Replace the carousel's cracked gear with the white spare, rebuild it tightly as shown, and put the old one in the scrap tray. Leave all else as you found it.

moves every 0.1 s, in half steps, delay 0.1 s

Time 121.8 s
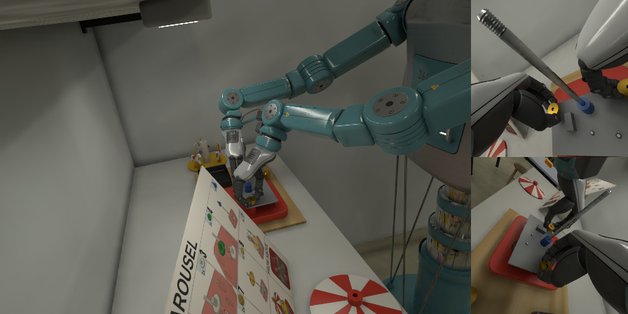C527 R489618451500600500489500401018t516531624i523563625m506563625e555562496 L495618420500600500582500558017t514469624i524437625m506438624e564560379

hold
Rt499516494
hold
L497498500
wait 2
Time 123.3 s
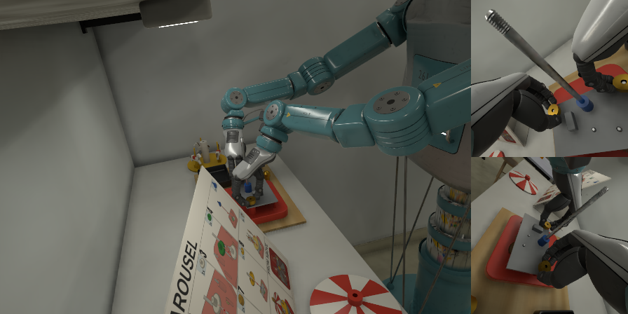C527 R489618451500600500479500402021t515528624i523564625m507565625e557564499 L495618420500600500587500550021t514472624i524436625m506437625e563558376

R501500501499596501500t500497500i500504500m500504500 L501502499500598497500t500503500i500496500m500495500
R500500500497600500500m500503500 L501502499501602499500t500504500i500496500m500495500
R500500497497596500500i500502500 L501500499501598499500t500504500
R500500497500592500500t500498500m500501500 L501500499501592499500t500502500
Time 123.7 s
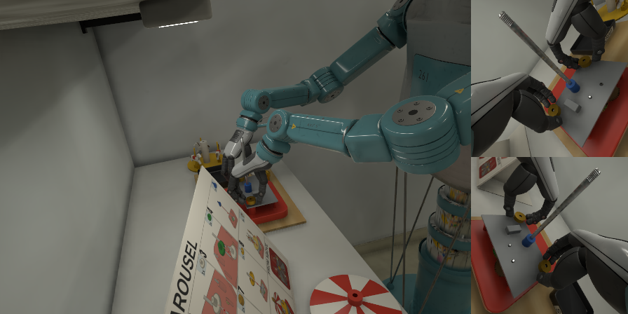C527 R489618451500600501422501437027t515526624i523568625m507568625e566574507 L495618420501600499599499484028t515475624i524432625m506432625e563557358

R500500500500586500500m500501500 L500500497501586499500t501500500
R500500500500580500500 L499500499503580500500
R500502500500576500500i501501500 L499500499501574501500
R500502500503558500500 L499500501501556501500
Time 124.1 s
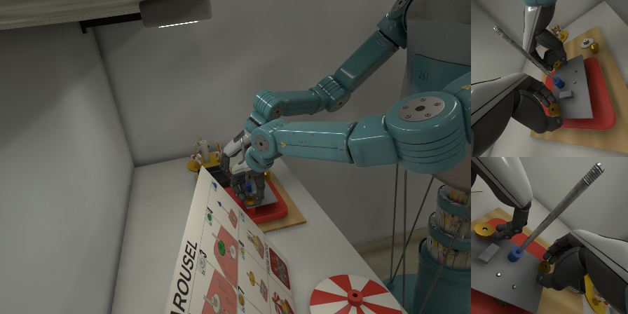C527 R489618450500600499400500502030t515524624i523569625m507569625e569580499 L495618420501600499565499424031t515476624i524431625m506430625e562555354

R500502500503528500500 L500500503501530501500
hold
hold
hold
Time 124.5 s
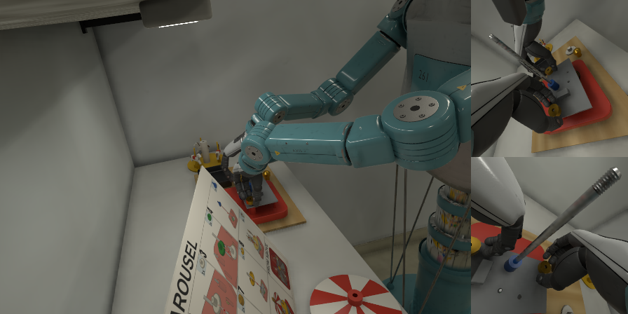C527 R489618451500600500402500521031t515524624i524570625m507570625e569581493 L495618420500600500549500413031t515476624i524431625m506430625e562555358

hold
hold
L501500499
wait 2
L500502500
hold
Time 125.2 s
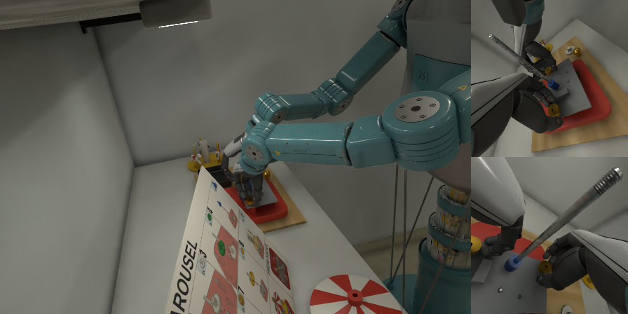C527 R489618451500600500402500521031t515524624i524570625m507570625e569581492 L495618420500600500549500413031t515476624i524431625m506430625e562555357

Rt500502500i500497500m500497500 Lt500497500i500501500m500502500
Rt500508500i500492500m500492500 Lt500492500i500507500m500508500
Rt500511500i500488500m500488500 L499500501t500488500i500510500m500511500
Rt500508500i500492500m500493500 L499500501500498500500t500490500i500511500m500510500
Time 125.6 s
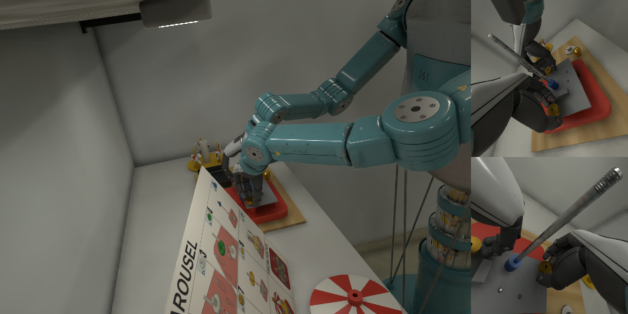C527 R489618451500600500402500521025t515526624i524567625m507567625e569581492 L495618420500600500549500413026t515473624i524432625m506433625e562556357

R500500500500494500500t500502499i499501499m500500499 L500500500499492499500t500498499i500498500m500499500
R500502500499468499500t501507497i498500498m499499497 L501502499499470499500t501493497i499499499m500499498
R500502500500442500500t501511496i498498498m499497497 L501502499500444500500t501488495i499501498m500502497
R501500501500430500500t500509497 L501500501500430500500t502490497i499504499
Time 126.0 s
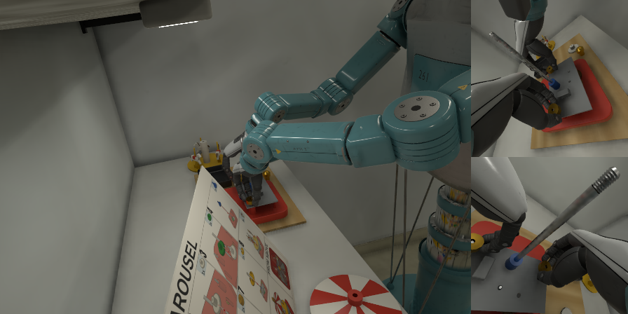C527 R489618450500600500401500516020t515529625i524563625m507564626e569581495 L495618420500600499554499416020t515471625i524436626m507436626e562555356

R500498500500422500500 L500500503501422499500t502490497i499506498m499506498
R499498501499416499500t499509498i500495499m500495499 L499498501503414500500i499506499
R499498501499410499500 L499498501501410501500
R500500500499406499500 L499498501499406501500m500505499
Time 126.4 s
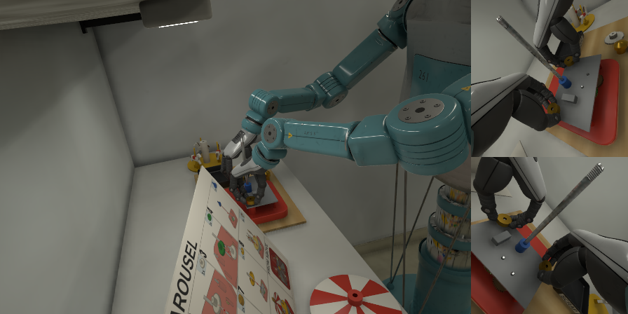C527 R489618450500600501410501457018t516530624i523563625m506564625e568577505 L495618420501600500592499461018t515469624i524436625m506437624e563556355

R500500500497402500500 L499498501499402501500
R499500501499406501500 L499498501500404500500e497502586
R499500501500410500500 L499498501500408500500
R500498500500428500500 L500498500500428500500
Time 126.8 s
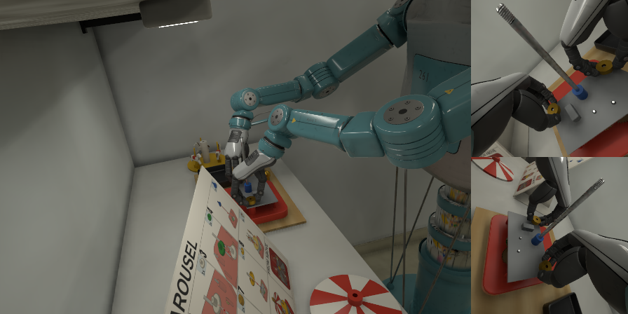C527 R489618451500600500457500410018t516530624i524563625m506563625e561569504 L495618420500600501596499528018t514470624i524436625m506437625e563559368

R500498500500462500500 L500498500499462499500
R500498500500488500500t498508498i500497499m500496498 L500498500499488499500
Rt498506499i500498500m500497499
R499500499
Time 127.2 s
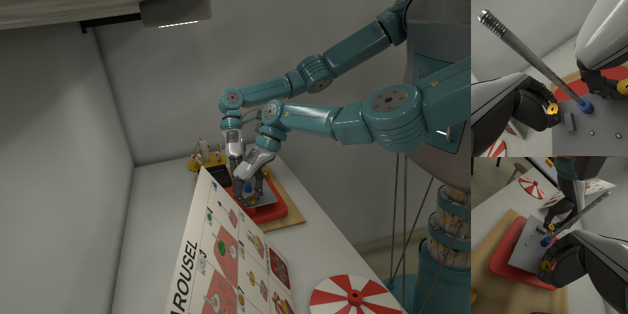C527 R489618451500600500489500401018t515530624i524563625m506564625e555562496 L495618420500600501582500558018t514470624i524437625m506438625e563558379

Rt499506498
hold
R500500500t499508498m500496499
Rt499509498i499497499m500495498
Rt499508498m500496498 Lt503488497m500503498
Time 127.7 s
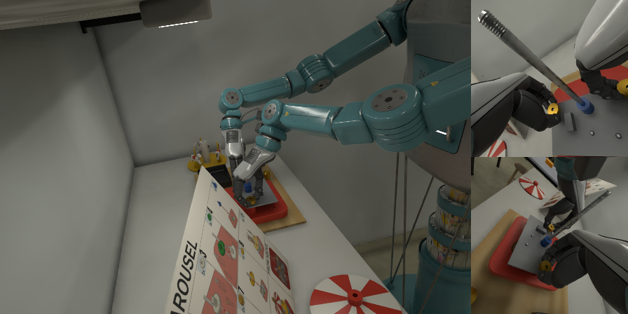C527 R489618451500600500489500401019t515530624i524563625m506564625e555562496 L495618420500600500582500558018t514470624i524437625m506438625e563558379

Rt499506498i499498499 L497498500
Rm500497499
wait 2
Rt499504499i500499500m500498499 Lt502494498i500502499m500502499
R500500500500506500500t500501500i500499500m500499500 L499498499500506500500t500499500i500501500m500501500
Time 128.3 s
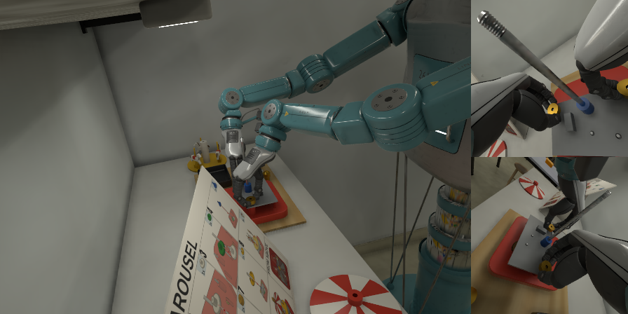C527 R489618451500600500489500401019t515529624i523563625m506564625e555562496 L495618420500600500582499558018t515470624i524436625m506437624e563558380

R500500500500536500500t500499500i500501500m500501500 L499498499500536500500t500501500i500499500m500499500e492498453
R499500501500568500500t500498500i500502500m500502500 L500498500500568500500t500501500i500498500m500498500
R500500500500586500500t500498500i500503500m500502500 L500498500500586500500t500501500i500497500m500497500
R500500500500594500500t500497500i500503500m500502500 L500500500500594500500t500502500i500497500m500497500e500492414
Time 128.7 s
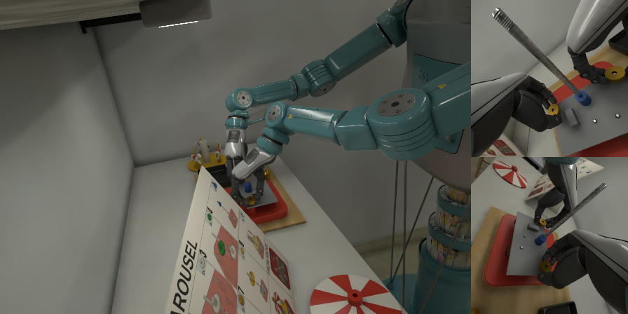C527 R489618451500600501457501410023t515528624i524565625m506566625e559567503 L495618420500600500596500528022t515472624i524435625m506435625e562558371

R500500500499598501500i500503500m500503500 L501502499500596500500t500503500i500497500m500497500
R501500499499594501500t500498500i500503500m500503500 L501502499501594499500t500503500e499478441
R501500499499588501500 L501502499501588499500i500498500
R499500499500582500500t500499500 L500500497501582499500m500498500
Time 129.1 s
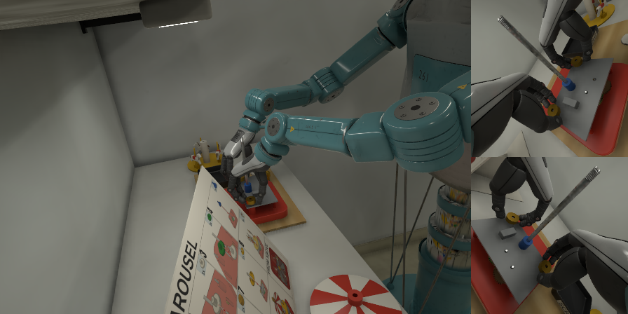C527 R489618451500600500410500457028t515525624i524568625m506569625e566575507 L495618420500600499592499461028t515475624i524432625m506432625e562555356

R499500499500576500500i500501500m500501500 L499500499501576499500
R500500500500572500500 L497500497501570499500
R501502501501564499500t501499500 L499500499501562501500
R500502500501540499500 L501500501501540501500
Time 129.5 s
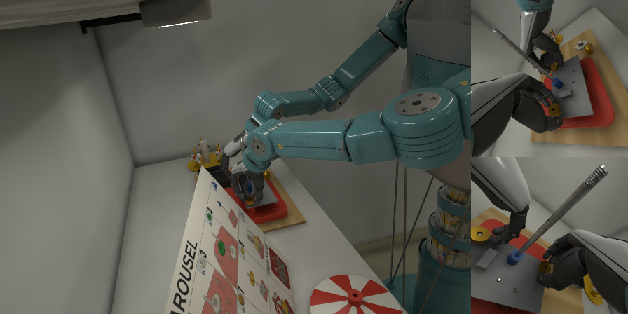C527 R489618450500600499400500510030t514525624i524570625m506570625e568579498 L495618420501600499559499419030t515476624i524431625m506431625e561553355

Lm500500501
hold
hold
hold
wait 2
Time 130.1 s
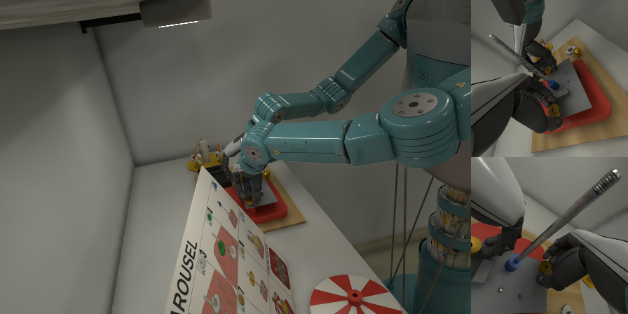C527 R489618450500600500402500521031t515524624i524570625m506570625e568580494 L495618420500600500549500413030t515476624i524431625m506431626e561554358

L500502500
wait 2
Rm500499500 Lm500501500
Rt500505500i500494500m500494500 Lt500494500i500506500m500507500
Rt500511500i500489500m500488500 Lt500488500i500511500m500512500
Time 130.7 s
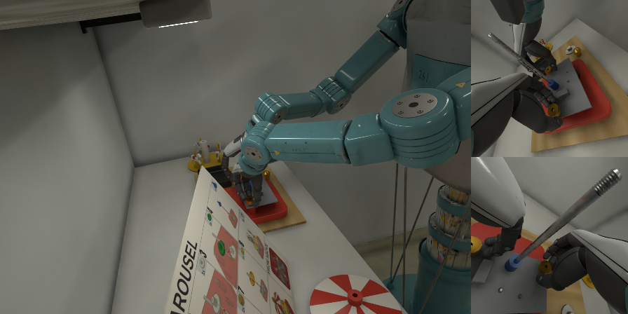C527 R489618450500600500402500521030t515524624i524569625m506569625e568580494 L495618420500600500549500413030t515476624i524431625m506431626e561554358

R500500500500498500500i500488500m500489500 Lt500488500i500512500m500508500
R500500500500494500500i500495500m500499500 L500500500500494500500t500501500i500503500m500501499
R500502500500470500500t500502499i499499499m500498498 L501502499500470500500t501496498i499501499m500503498
R501502499500444500500t500507497i499498498m500496497 L501502499499444499500t502491496i499503498m500505497
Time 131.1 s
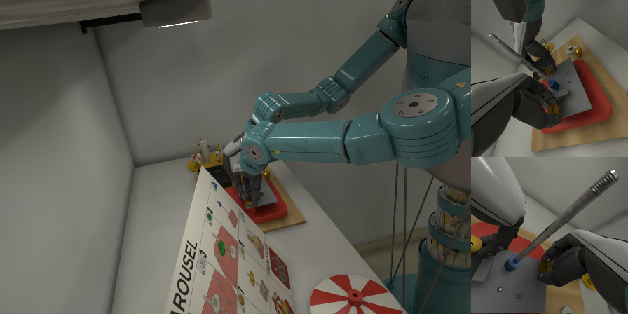C527 R489618450500600500401500517019t515529625i524562626m506563626e568580494 L495618420500600500553500415020t514472625i525437626m506437626e561554357

R501502501500430500500t501511496i499496498m500493497 L503500500500432500500t502487496i499505498m500507497e505506480
R500500500500424500500i499495498 L501500501500424500500i499506498
R500500500500418500500t500511497 L501500501501416501500
R500500500499412499500 L500498500501410501500
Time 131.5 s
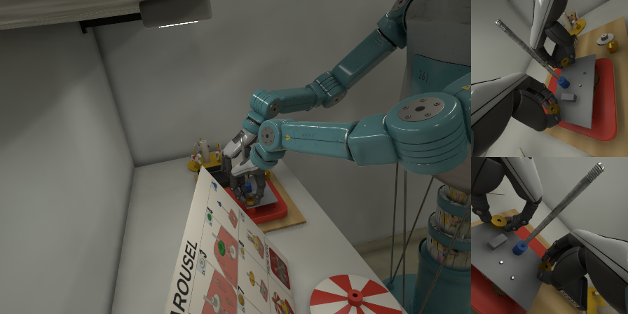C527 R489618450500600501404500473018t517530624i524562625m507563625e568578504 L495618420501600499584499446018t514470624i524437626m506437625e562555354

R500500500499406499500 L500498500500406500500
R500500500499402499500 L500498500500402500500
R500500503499406499500 L501500501500404500500e497502583
R499500501500410500500t498510497 L501500501499410501500e494484592
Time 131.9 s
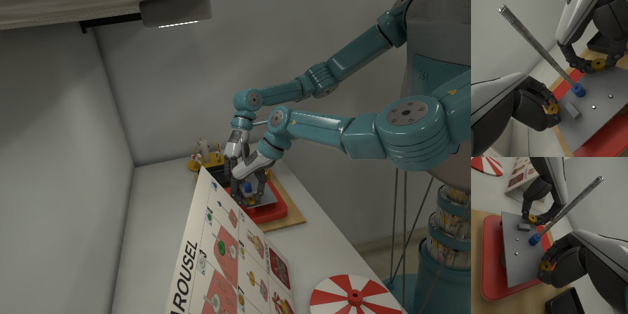C527 R489618451500600501449501414018t517530624i524562625m507563625e562570507 L495618420500600501598499519018t514470624i524437625m506438625e563559363

R500500500499424501500 L501498501497426500500
R501498499499458501500 L500498500499458499500
R501498499500486500500
Rt498507498i500497499m500496498 L503498500499498501500t503489497
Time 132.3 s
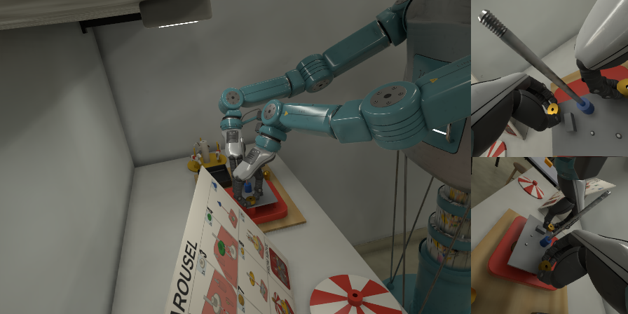C527 R489618450499600500489500401018t516530624i524562625m507563625e555561497 L495618420500600501582499558018t514470624i524437625m506438625e563557379

hold
R500500500
hold
hold
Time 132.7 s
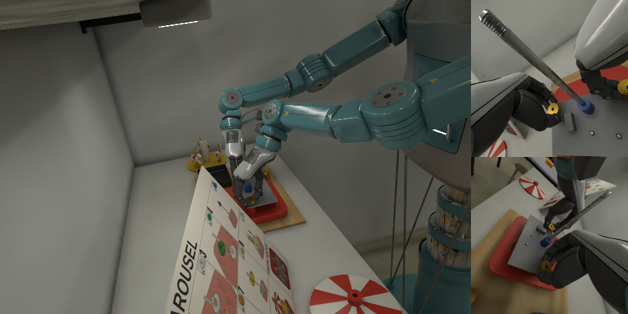C527 R489618450500600500489500401018t516529624i524562625m507563625e555561496 L495618420500600500582500558018t515470624i524437625m506438625e563557379

Rt499504499i500498500m500497499 Lt501494499i499504499m500503499
R500500500500508500500t500501500i500499500m500499500 L499498501501506499500t500499500i500501500m500501500
R500500500500538500500t500499500i500501500m500501500 L499498501501536499500t500501500i500499500m500499500
R500500500501568499500t500499500i500502500m500502500 L500500500500568500500t500501500i500498500m500499500e493500421
R501500501500586500500t500498500i500503500m500502500 L500500500500586500500t500502500i500498500m500498500
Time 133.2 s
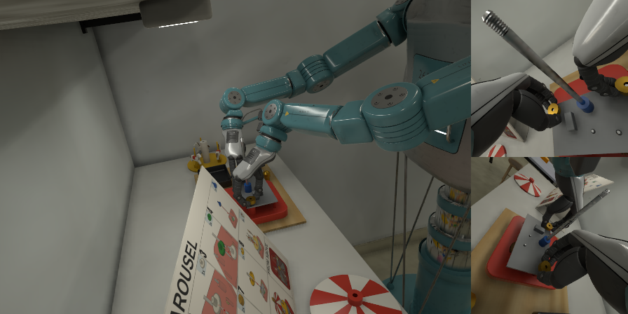C527 R489618450500600500478500402020t515528624i524562625m507564625e557564500 L495618420500600500587499549020t515471624i524436626m506437626e562557375

R501500501499594501500t500497500i500503500m500502500 L500500500500594500500t500502500i500497500m500497500
R500500500499596501500t500497500i500504500m500503500 L501500501501596499500t500505500i500496500m500493500
R500500497499592501500t500499500i500502500 L501500499501590499500e498476445
R500500497499586501500t500499500i500503500m500503500 L500500497501584499500t500502500m500497500
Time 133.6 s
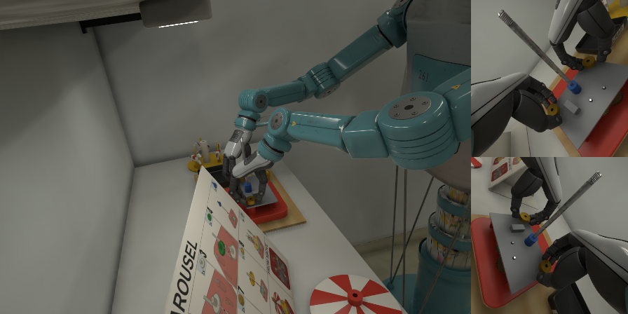C527 R489618451500600501423501436026t515525624i524566625m507567625e565572509 L495618420500600500599499484026t515474624i524432626m506433626e562556358

R500500500500580500500 L497500497501580499500
R499500501500576500500i499502500 L497500497501574499500
R500500500500572500500t500499500 L497498497501570501500i499500500
R500500500500566500500 L499500499501564501500
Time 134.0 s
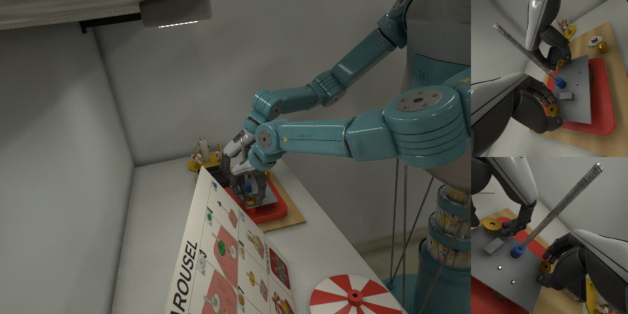C527 R489618450500600500400500490030t515525624i524569625m507569625e567577502 L495618420501600499573499432031t515476624i524431626m506430626e561552354

R500502500501542499500 L499500501500542500500
L500500503
hold
hold
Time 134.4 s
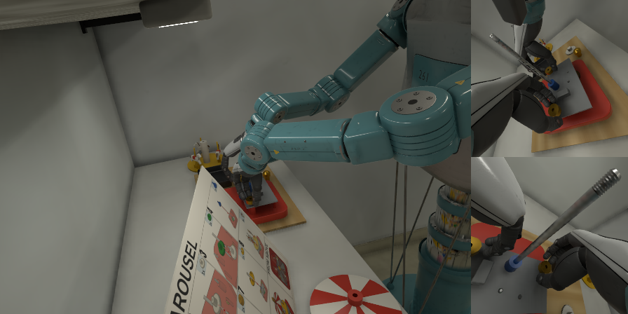C527 R489618450500600500402500521031t515524624i524570625m507570625e567579495 L495618420500600500549500413031t515476624i523431626m506430626e561553358

Rt500502500i500498500m500497500 Lt500497500i500504500m500504500
Rt500508500i500492500m500491500 L500500500500498500500t500492500i500509500m500509500
R500500500500498500500t500511500i500489500m500488500 L500500500t500488500i500512500m500512500
R500500500500494500500t500510500i500490500m499494500 L500500500500494500500t500490500i500506499m500506499
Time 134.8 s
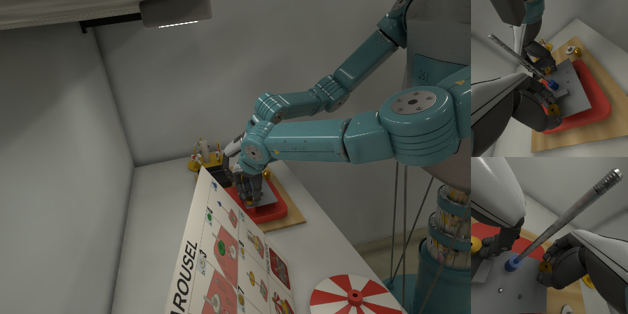C527 R489618450500600500402500521022t515528624i524565625m507564626e567578495 L495618420500600500550499413021t515472624i524436626m506436626e561553358

R500500500500470500500t500499500i500499500m499497499 L501502499500472500500t500498499i500502499m500502499
R500502500500446500500t500505498i499499499m499496497 L501502499500446500500t501494497i499504498m500503497
R501502501500434500500t501509497i499497498m500494497 L501502499500434500500t502490496i499506498m500506497
R501500501499428499500t500513496i499495498m500493497 L500500500500428500500t503489497i499507498
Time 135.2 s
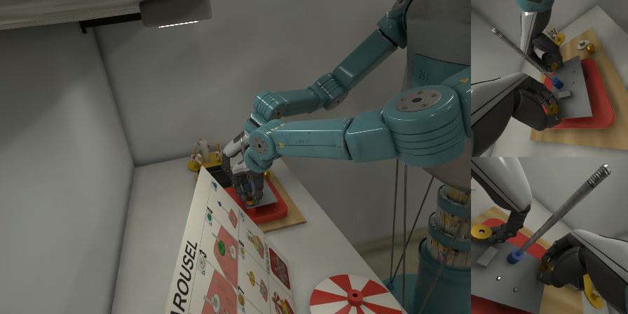C527 R489618450500600500400500495019t516529625i524562626m506562626e567578499 L495618420500600499570499429019t514471624i524437626m507437626e561552354

R500500500499422499500 L500500500500422500500
R500500500500418500500t499511497 L500500500500418500500
R500500500500414500500 L500500500501412501500i498507498e498512540
R500500500499410499500 L500500500500408500500
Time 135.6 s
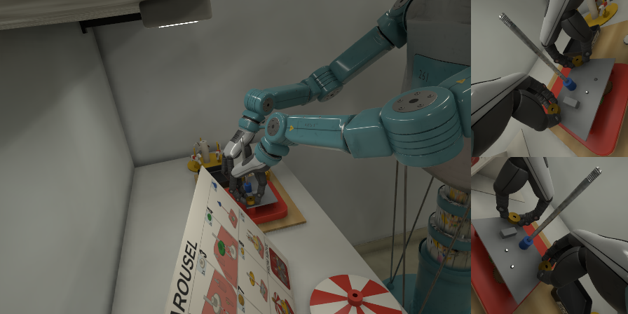C527 R489618450500600501415501448018t516530624i524562625m506562626e566574508 L495618420501600500596499471018t515470624i525437626m507437626e561553356

R500500503499408499500 L500498500499406501500
R499500501500410500500 L500498500499408501500
R500500500500414500500 L500500500500414500500
R500498500499444499500t498511497 L503500500499444499500
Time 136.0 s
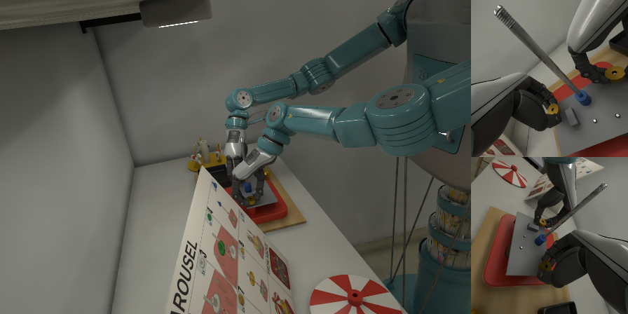C527 R489618450500600501472501404018t517530624i524562625m506562626e559566504 L495618420500600501590500543018t515471624i524438626m507438625e561556370

R500498500499478499500 L503500500499478499500
Rt497509498i500496499m500495498
Rt497507498i500497499
R500500500501500501500t498506499m500496499 Lt502491497i499505498m499504498
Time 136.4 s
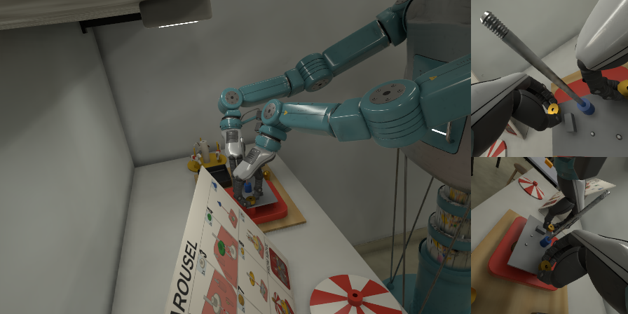C527 R489618450500600500489500401018t516530624i524562625m506562626e554561497 L495618420500600501581500558018t515471624i524438626m507438625e562556379

Rt500502500i499499500m500498500 Lt501497499i500502499m500502499
R500500500500504500500t501500500i500501500m499500500 L500498500500504500500t500501500i500499500m500499500
R499500501500532500500t501499500i500502500m500501500 L500498500500532500500t500502500e494494460
R501502501501566499500i500502500m500502500 L500500500500566500500t500502500i500499500m500498500
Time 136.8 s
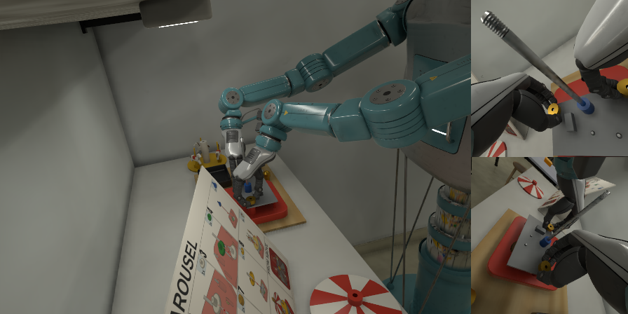C527 R489618450500600500485500401020t516528625i524563625m506563626e555561497 L495618420500600501584500555021t516472624i524436626m507436626e562556378

R503502500500584500500t500498500i500502500m500503500 L500500500500586500500t500502500i500498500m500498500
R501500499499592501500t500496500i499505500m500506499 L501500501500592500500t500505500i500494500m500493500
R500500500499594501500t499497500i500506500 L500500500500592500500t500503501e501484428
R501498499497590500500t499498500i500504500 L500500500501590499500m500496500
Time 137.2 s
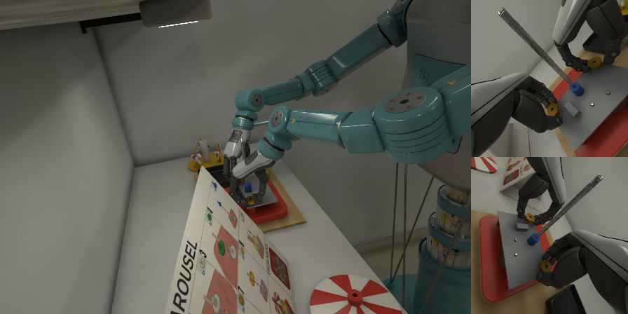C527 R489618451500600501431501428027t516525625i524567625m506568626e562569509 L495618420500600500600500496029t515475624i524432626m507432626e561555362

R499500499499586501500i500501500m500501500 L499500499501584499500i500499500m500499500e495472462
R499500499500582500500 L499498499501580499500
R500500500500576500500 L497498497501574499500
R500500500500570500500 L497498497501568501500
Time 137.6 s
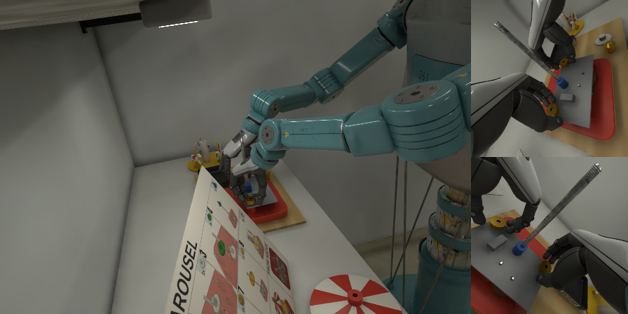C527 R489618450500600500402500481031t516524625i524570625m506570625e566575506 L496618420501600499579499439032t515476625i524430626m507430626e560550354

R500500500500568500500 L497498500501566501500
R500500500501548499500 L499500501500548500500
R500502500503522500500 L500500503500522500500
L500500500500506500500
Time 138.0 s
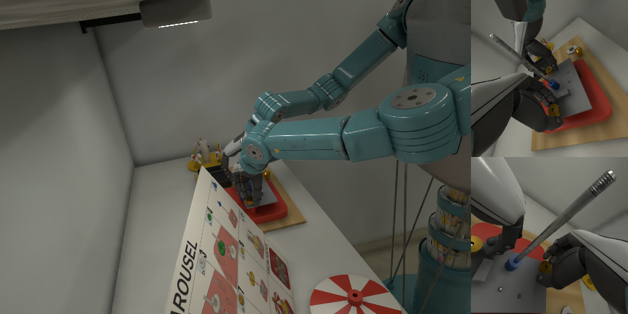C527 R489618450500600500402500521031t516524625i524570625m506570625e566578497 L495618420500600500550500413032t515476625i524430626m507430626e560552357

hold
hold
Rt500502500i500499500m500499500 L500502500t500496500i500503500m500502500
R500502500499498499500t500508500i500493500m500493500 L500502500500498500500t500491500i500508500m500507500
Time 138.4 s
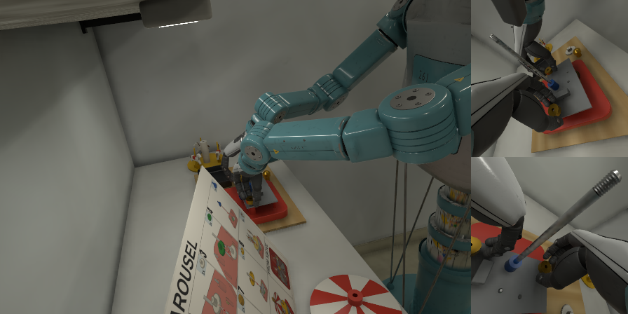C527 R489618450500600500402500522031t516524625i524570625m506570625e566578496 L495618420500600500549500413032t515476625i524430626m507430626e561552357

Rt500512500i500488500m500488500 Li500513500m500513500
R500500500500494500500t500506500i500493500m500494500 L500500500500494500500t500493499i500507499
R500500500500470500500t500504498i500501499m500500499 L500500500500470500500t500496499m500501499
R500502500500446500500t500509496i499500498m500499497 L501502499499446499500t500491497i499504498m499501498e503490475
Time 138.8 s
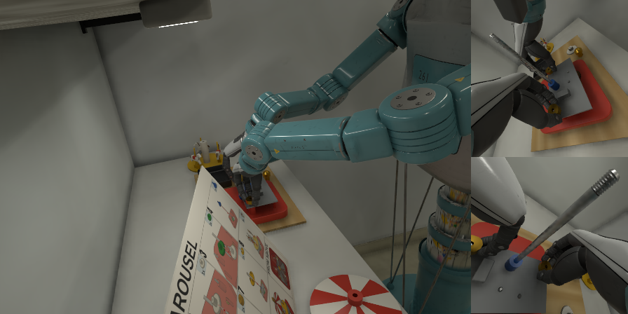C527 R489618450500600500402500520019t516529626i524562626m506564626e566578496 L495618420500600500551500414019t515472626i525438627m507438627e561552357

R501500501500434500500t500512495i499498498m500497497 L501500499500434500500t502486496i499506498m499503497e505500480
R499498501500428500500t500511497 L500500500500428500500t503485496i498508498m499507497
R497498500500422500500i500495499m500495498 L500500500500422500500
R497498500499418501500t499510498m500495499 L500498500501418501500
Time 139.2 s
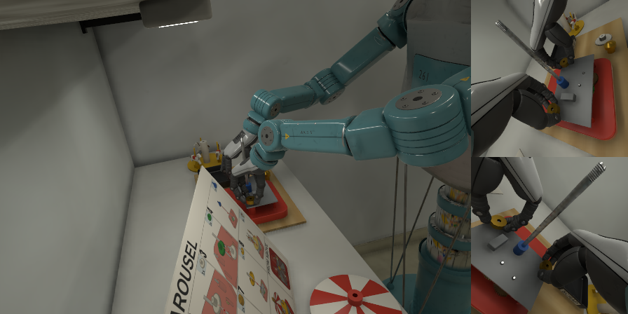C527 R489618450501600501403501475018t517531624i523564625m506565624e566575505 L495618420501600499583499444018t514469625i525437626m506436625e561552354

R499498501497412500500 L499498501501412501500i498509497
R500498500499408499500i499497499 L497498500500408500500
R497498500500408500500 L497498500500406500500
R497498500500410500500 L499498499499408501500e498502588
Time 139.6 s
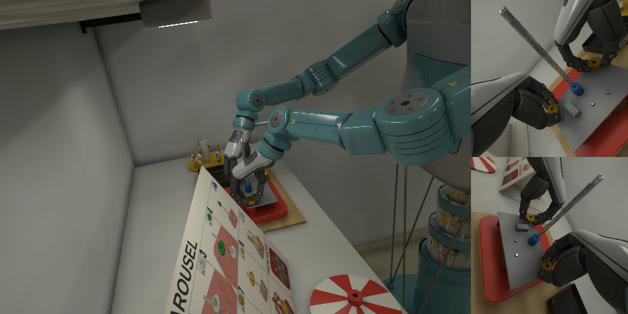C527 R489618451500600501443501418018t516531624i524563625m506564625e562569509 L495618420501600501599499512017t515469625i524437626m506437625e561555362

R497498500499416499500 L500498500499416501500
R499498499497444500500 L500498500499444501500
R500498497499476501500
hold
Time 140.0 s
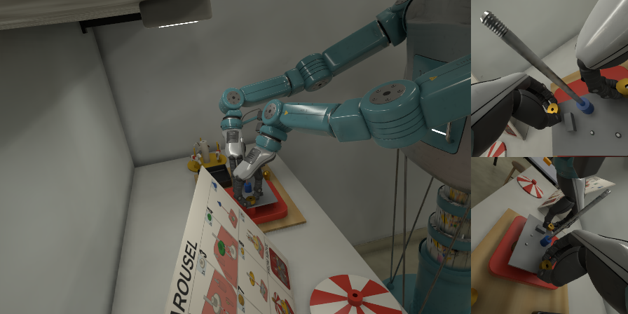C527 R489618451500600500488500401018t517531624i524564625m506564625e555561499 L495618420500600500582500558017t515470625i524437626m506437625e562556378

Rt498508498m500496499
Rt498510497m500496498
hold
hold
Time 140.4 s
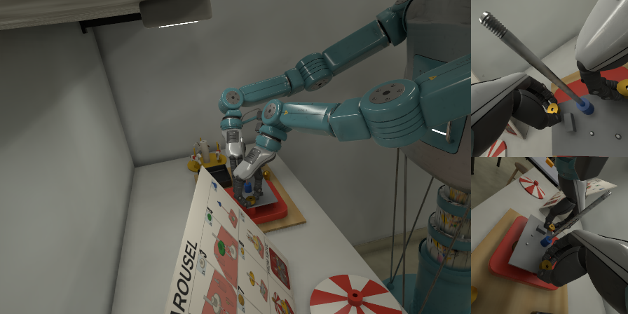C527 R489618451500600500489500401018t517531624i524564625m506564625e555561498 L495618420500600500582500558017t515470625i524437626m506437625e562556379

L499498499
hold
hold
Rt499506498i500498499m500498499 Lt501492498i499505499m500503499
R500498497500508500500t500501500i500499500m500499500 L499498499500506500500t500499500i500501500m500501500
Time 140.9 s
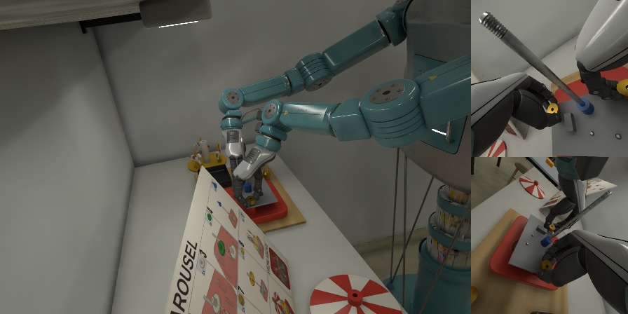C527 R489618451500600500489500401018t516531624i523564625m506564625e555561498 L495618420500600500582500558017t515470625i524437626m506437625e562556379

R499500499500538500500t500499500i500501500m500501500 L499498499500536500500t500501500i500499500m500499500
R499500499500568500500t500499500i500502500m500502500 L500498500500568500500t500501500i500498500m500498500
R501500499499586499500t500499500i500503500m500503500e544548552 L501498499500586500500t500501500i500497500m500497500e496492410
R501500499499594499500t500498500i500503500m500503500 L501500499500594497500t500502500i500497500m500497500
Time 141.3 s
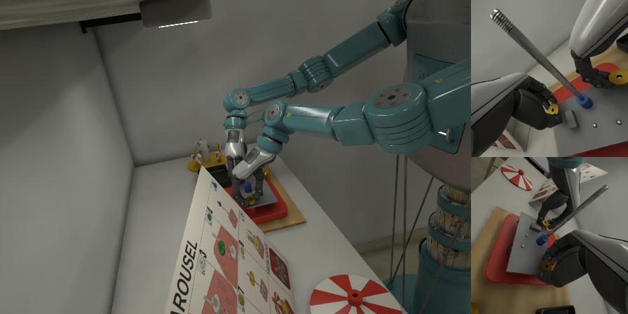C527 R489618451500600501464501407021t516529625i524565625m506566625e558565505 L495618420500600500593500536021t515472625i524436626m506436625e561556370

R500500500499596501500t501497500i500503500 L501502499500598497500t500506499i500495500m500494500
R500500500499590501500i500501500e527538495 L500502500501594499500m500496500e499480443
R500500500500586500500t500497500 L501502501501586499500t500503499
R500500500500582500500i500501500m500501500 L500500500501580499500t500500499
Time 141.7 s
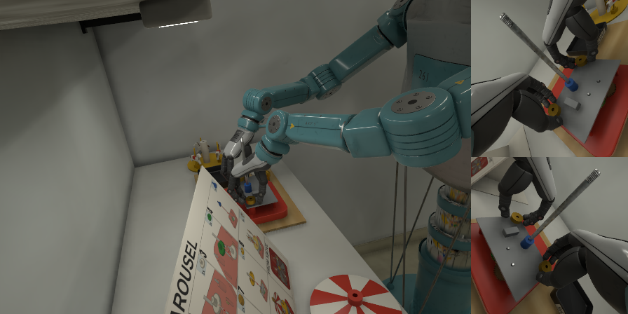C527 R489618450500600500414500449027t516526625i524568625m507569625e566573508 L495618420501600499595499469031t515477625i524431626m506431626e561553356

R500500500501576501500i500501501 L500500500503574500500t500499500
R500502500500570500500t499499500i500502501 L497498497503568500500t500499500
R500502500501564499500 L499498499501564501500
R501502501501542499500 L500500503501544501500
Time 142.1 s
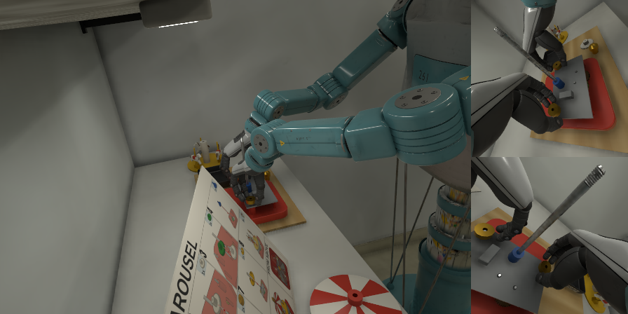C527 R489618450500600499400500502030t516524625i524569625m507569625e567578499 L495618420501600499565499424032t515477624i524430626m506430626e561552354

R500500500503518500500
hold
hold
hold
